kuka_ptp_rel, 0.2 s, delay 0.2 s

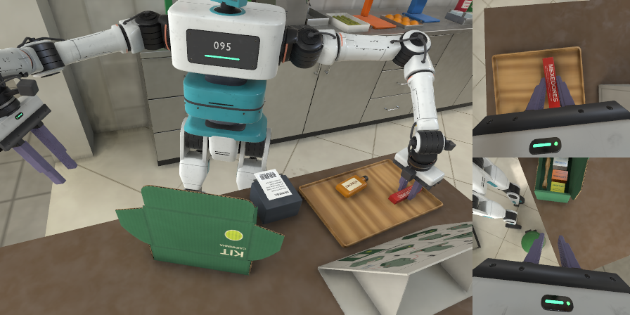R joints 78 51 -57 76 -83 105 -62, 518 -300 1026, -4 36 -93, 100 -2 -5, 37. L joints 59 101 -89 98 -106 72 129, 225 655 824, -20 28 -94, 82 57 -1, 27. Torso joints 372. Base. Camera 924 121 1502, -74 -5 -67, -13 99 6

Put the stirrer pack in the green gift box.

R: PTP_REL {A1 -0.02, A2 0.09, A3 0.03, A4 0.09, A5 0.04, A6 -0.01, A7 0.00}
L: PTP_REL {A1 4.83, A2 1.32, A3 -1.66, A4 1.18, A5 -0.21, A6 3.00, A7 -1.02}
L: GRIP(0.0)
